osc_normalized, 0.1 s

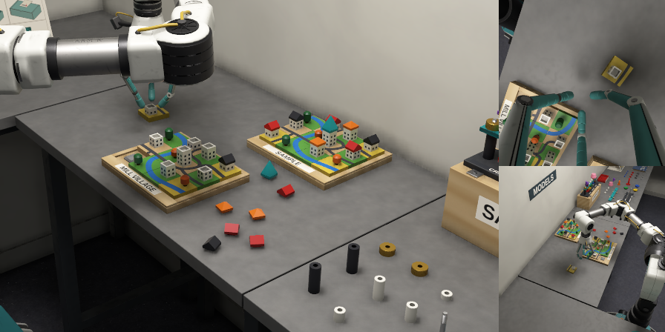R 489 -120 85, -1 0 -100, 100 -6 -1, 35, tips 0 -24 200, 20 12 200, -21 12 200. Base. Camera -401 -1538 833, 56 67 -48, 77 -63 1

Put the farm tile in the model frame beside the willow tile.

[0.056, 0.099, -0.040, -0.004, -0.003, -0.013, 0.60, 0.000, 0.000, 0.000, 0.000, 0.000, 0.000, 0.000, 0.000, 0.000, 0.000, 0.000, 0.000]
